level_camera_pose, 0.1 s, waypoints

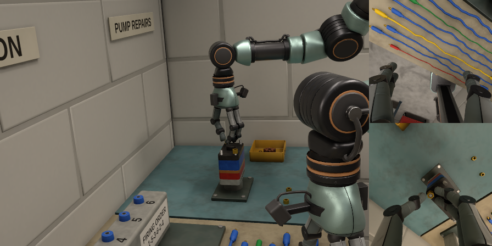R 91 377 1209, 0 100 0, 60 0 -80, 16, tips 0 -17 146, 12 16 147, -12 16 147. L 158 358 486, 0 100 0, -18 0 98, 126, tips 0 75 145, 12 -74 147, -12 -74 147. Base. Camera 521, -2 26 97, 100 8 0
R523594552500600500560500420016t500500500i500500500m500500500 L540590372500600500482500598126t500500500i500500500m500500500 B500500500

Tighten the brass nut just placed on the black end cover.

R523594552500600500572500430017 B499500500
